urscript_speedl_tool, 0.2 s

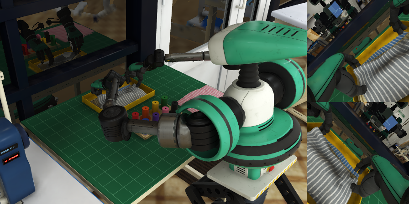R -65 914 1487, -12 99 12, -84 -16 51, 33, tips 15 22 124, 24 71 126, 7 71 125, -10 40 66, -21 39 59. L -199 918 1351, -11 99 12, 60 17 -78, 54, tips 15 -12 124, 24 -81 125, 6 -82 125, -10 -40 66, -22 -39 59. Base. Camera 1764, 2 57 82, 100 -4 0

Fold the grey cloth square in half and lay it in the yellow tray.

speedl(in_tool([-0.009, 0.030, -0.018, 0.00, 0.00, 0.00]), a=5) # right
rq_move(165) # right
set_thumb([0.000, 0.000, 0.000]) # right
set_index([0.000, 0.000, 0.000]) # right
set_middle([0.000, 0.000, 0.000]) # right
set_ring([0.000, 0.000, 0.000]) # right
set_little([0.000, 0.000, 0.000]) # right
speedl(in_tool([0.000, -0.021, 0.000, 0.00, 0.00, 0.00]), a=5) # left
rq_move(110) # left
set_thumb([0.000, 0.000, 0.000]) # left
set_index([0.000, 0.000, 0.000]) # left
set_middle([0.000, 0.000, 0.000]) # left
set_ring([0.000, 0.000, 0.000]) # left
set_little([0.000, 0.000, 0.000]) # left
set_base([0.000, 0.000, 0.00])
